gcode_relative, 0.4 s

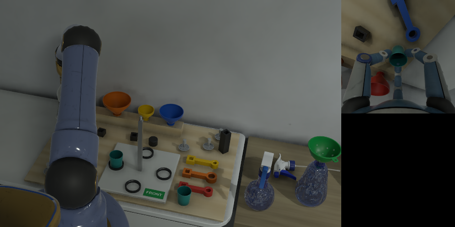R 582 223 51, 1 0 -100, 0 100 0, 33, tips 0 -24 146, 22 12 146, -22 12 146. Base. Camera -650 -339 1140, 77 15 -62, 23 -97 5

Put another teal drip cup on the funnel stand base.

G91 G1 X-14.5 Y-20.7 Z18.0 A0.0 B0.0 C0.0 S18.8
M100 (middle) -0.2 1.0 0.9
